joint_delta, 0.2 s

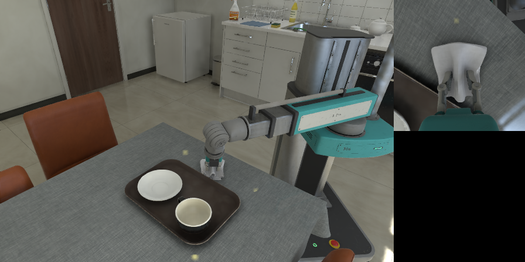R joints 71 65 65 -16 -98 -67, 191 -567 17, -30 3 -95, 9 100 1, 27. Torso joints 452. Camera 951 -692 655, -85 7 -53, 7 100 1

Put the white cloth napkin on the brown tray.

R498501501488498502492
